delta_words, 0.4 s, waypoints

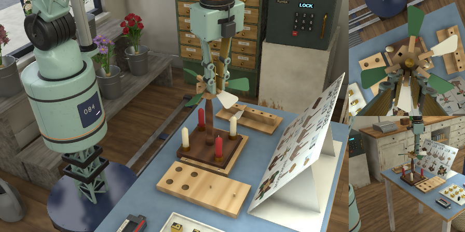R 82 544 914, -2 100 3, 86 0 51, 19. Camera 1666, -4 58 81, 100 7 0

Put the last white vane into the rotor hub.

R right 20 up 41 away 20 cw 4 open 4
